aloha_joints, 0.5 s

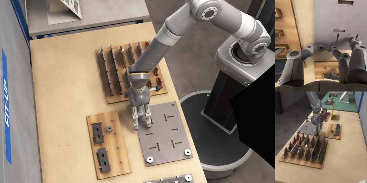R joints 32 41 1 111 -3 33 -98, 501 -250 28, 3 5 -100, 60 80 6, 20, tips 0 -23 175, 30 95 176, 0 21 178, -30 95 176. Torso joints 837. Base. Camera 1134 242 1477, -41 -33 -85, -66 75 3
[0.562, 0.711, 0.017, 1.930, -0.049, 0.580, -1.707, 0.13, 0.000, -0.023, 0.175, 0.030, 0.095, 0.176, 0.000, 0.021, 0.178, -0.030, 0.095, 0.176, 0.837, 0.000, 0.000, 0.000]

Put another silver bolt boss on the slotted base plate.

[0.557, 0.727, 0.013, 1.931, -0.047, 0.555, -1.695, 0.03, 0.000, 0.002, 0.165, 0.030, 0.096, 0.176, 0.000, -0.017, 0.159, -0.030, 0.095, 0.176, 0.837, 0.000, 0.000, 0.000]
